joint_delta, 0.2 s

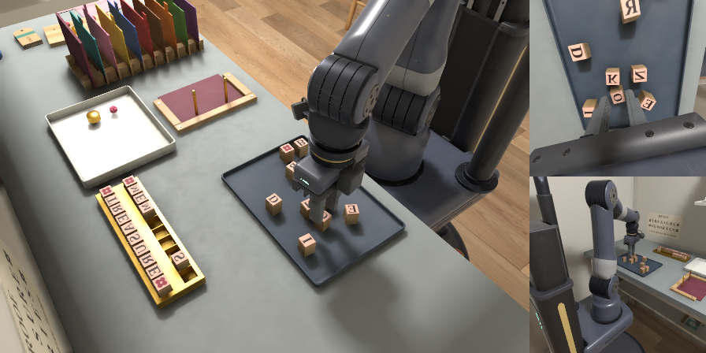R joints -21 10 98 0 72 101, 380 126 849, 0 1 -100, -98 -18 0, 26. Torso joints 284. Base. Camera 706 423 1390, -39 -55 -74, -82 58 0

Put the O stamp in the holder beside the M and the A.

R498508514500479500500
